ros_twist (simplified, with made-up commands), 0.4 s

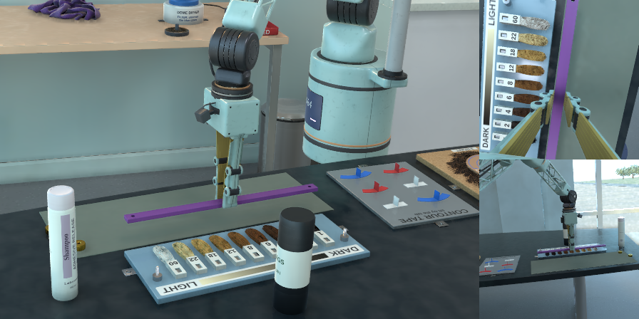R 656 691 82, 0 0 -100, 14 -99 0, 25. Camera 1170 2195 839, -31 -87 -39, -95 32 5

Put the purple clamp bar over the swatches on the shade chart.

twist: {linear: {x: -0.014, y: 0.178, z: 0.014}, angular: {x: 0.00, y: 0.00, z: 0.00}}
gripper: {position: 0.022}
